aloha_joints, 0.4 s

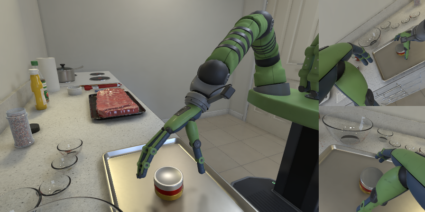R joints -36 75 -21 54 -14 20 53, 822 181 961, 6 34 -94, 99 -11 2, 118, tips 18 -2 148, 26 142 130, 5 146 138. L joints -2 10 -4 105 -30 29 13, 629 326 1185, 0 0 -100, -100 0 0, 118, tips 15 27 141, 23 -110 144, 6 -110 144. Torso joints 537. Camera 1015 482 1243, -37 -87 -33, -92 39 1
[-0.030, 0.170, -0.068, 1.837, -0.519, 0.510, 0.224, 1.00, 0.015, 0.027, 0.141, 0.023, -0.110, 0.144, 0.006, -0.110, 0.144, -0.621, 1.308, -0.370, 0.943, -0.239, 0.356, 0.919, 1.00, 0.018, -0.002, 0.148, 0.026, 0.142, 0.130, 0.005, 0.146, 0.138, 0.537]

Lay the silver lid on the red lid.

[-0.030, 0.170, -0.069, 1.837, -0.520, 0.510, 0.224, 1.00, 0.015, 0.027, 0.141, 0.023, -0.110, 0.144, 0.006, -0.110, 0.144, -0.629, 1.243, -0.363, 0.987, -0.241, 0.374, 0.901, 1.00, 0.016, -0.028, 0.140, 0.025, 0.142, 0.129, 0.005, 0.148, 0.137, 0.537]
